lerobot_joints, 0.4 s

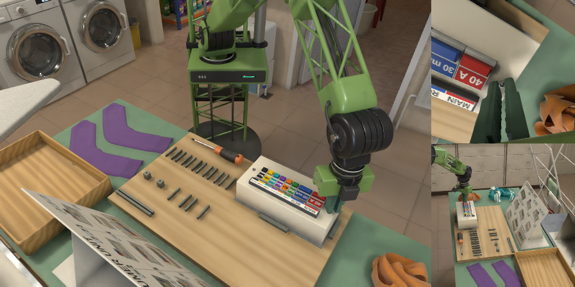R joints -19 49 78 0 52 10, 960 304 91, 0 0 -100, -14 99 0, 8. Torso joints 581. Base. Camera 1437 63 720, -75 -5 -66, -4 100 -3
{"j1.pos": -18.7, "j2.pos": 49.5, "j3.pos": 77.8, "j4.pos": 0.0, "j5.pos": 52.4, "j6.pos": 10.3, "grip.pos": 7, "t1.pos": 581.2, "forward.pos": 0.0, "left.pos": 0.0, "turn_left.pos": 0.0}

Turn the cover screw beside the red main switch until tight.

{"j1.pos": -18.6, "j2.pos": 49.4, "j3.pos": 78.0, "j4.pos": -0.1, "j5.pos": 52.5, "j6.pos": 48.1, "grip.pos": 0, "t1.pos": 581.3, "forward.pos": 0.0, "left.pos": 0.1, "turn_left.pos": 0.0}
